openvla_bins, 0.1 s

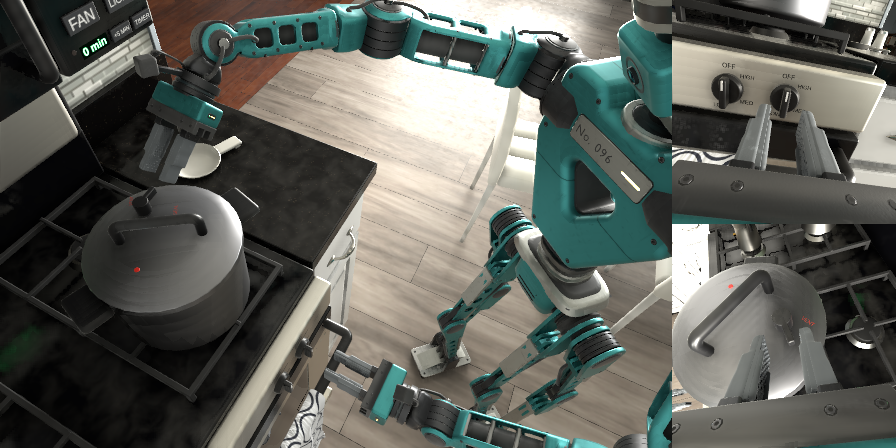R -272 -85 682, -44 89 10, -84 -45 31, 32. L -1 266 824, -88 -39 26, 47 -69 55, 28. Camera 1664, 4 -61 -79

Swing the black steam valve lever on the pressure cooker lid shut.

126 133 129 128 127 127 87 128 128 128 128 128 128 76
